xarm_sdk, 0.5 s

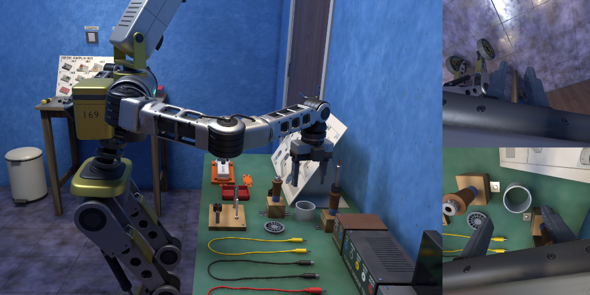R 564 -238 121, -1 0 -100, 98 18 -1, 72. L -118 534 113, 0 0 -100, 65 76 0, 27. Base. Camera 217 -1203 570, 9 94 -33, 100 -9 2
right.set_servo_cartesian([564.1, -237.7, 120.9, -179.7, -0.1, 100.1])
right.set_gripper_position(560)
left.set_servo_cartesian([-117.8, 533.9, 112.7, 180.0, 0.3, 139.8])
left.set_gripper_position(206)
base.move(0.0, 0.0, 0.0)

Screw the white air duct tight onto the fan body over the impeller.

right.set_servo_cartesian([565.0, -238.7, 72.5, -179.9, -0.1, 100.1])
base.move(-0.1, 0.0, 0.0)
